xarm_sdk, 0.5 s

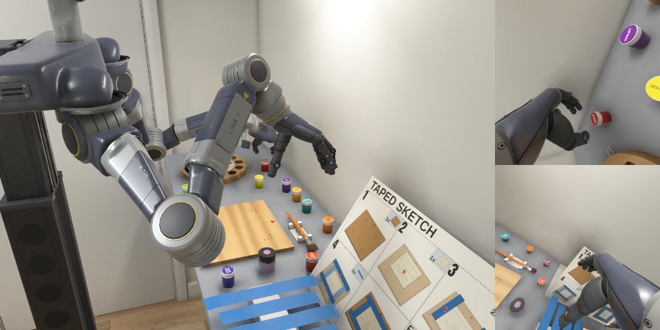R 474 -256 304, 0 0 -100, 100 -1 0, 96, tips 15 -12 123, 21 106 124, 4 106 125, -13 107 122, -28 104 102. L 578 372 85, 8 55 -83, -99 13 0, 43, tips 15 -18 124, 24 -76 125, 6 -76 125, -10 -40 66, -22 -39 60. Base. Camera 188 -998 673, 21 89 -41, 97 -24 -2
right.set_servo_cartesian([474.1, -256.2, 303.8, -180.0, -0.1, 89.5])
right.set_gripper_position(850)
right.move_thumb(15.0, -12.1, 123.1)
right.move_index(21.1, 105.7, 124.2)
right.move_middle(4.0, 106.3, 125.3)
right.move_ring(-12.5, 106.7, 121.6)
right.move_little(-28.2, 104.4, 102.2)
left.set_servo_cartesian([578.1, 372.2, 84.5, -179.7, 33.6, -97.6])
left.set_gripper_position(378)
left.move_thumb(15.4, -17.9, 124.4)
left.move_index(23.7, -75.7, 125.3)
left.move_middle(6.3, -75.5, 124.8)
left.move_ring(-9.6, -40.1, 66.1)
left.move_little(-21.6, -38.7, 59.8)
base.move(0.0, 0.0, 0.0)

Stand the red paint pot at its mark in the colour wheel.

right.set_servo_cartesian([474.1, -256.3, 303.8, -180.0, -0.1, 89.5])
left.set_servo_cartesian([578.7, 373.0, 84.4, -179.6, 17.4, -89.7])
left.move_index(23.6, -75.8, 125.3)
left.move_middle(6.3, -75.6, 124.8)
left.move_ring(-9.7, -40.1, 65.8)
left.move_little(-21.5, -38.6, 59.8)
base.move(0.0, 0.3, 0.0)
